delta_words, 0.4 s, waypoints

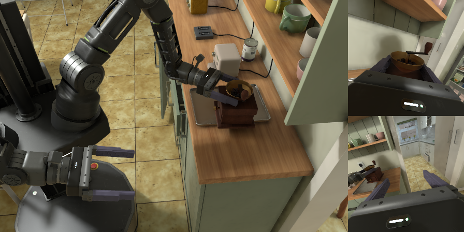R -111 663 411, 97 24 9, 10 0 -100, 110. L 234 745 792, 87 3 -49, -49 0 -87, 90. Camera 1692, 0 74 68, 100 0 0

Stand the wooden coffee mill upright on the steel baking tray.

R right 63 down 26 away 68 tipaway 1 ccw 7 tipright 4 L left 53 up 1 away 57 ccw 4 close 10
